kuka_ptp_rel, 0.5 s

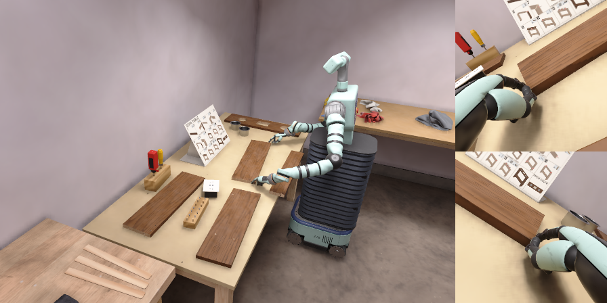R joints 17 12 -41 107 9 -67 71, 434 9 719, 14 32 -94, 98 9 18, 0, tips 28 65 79, 19 93 102, 5 34 54. L joints -12 49 21 78 111 -50 -24, 366 574 720, 21 -28 -94, -97 -14 -18, 0, tips 27 -66 79, 18 -93 102, 5 -33 54. Torso joints 209. Base. Camera -35 2103 1787, 33 -82 -47, -92 -40 4

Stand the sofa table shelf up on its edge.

R: PTP_REL {A1 5.51, A2 3.11, A3 1.41, A4 0.00, A5 7.62, A6 1.46, A7 -4.62}
R: SET_index({index_x 3.9, index_y 0.1, index_z -0.2})
L: PTP_REL {A1 -8.49, A2 -0.67, A3 2.94, A4 11.43, A5 -5.31, A6 7.49, A7 6.83}
L: SET_index({index_x 5.0, index_y -0.6, index_z -1.6})
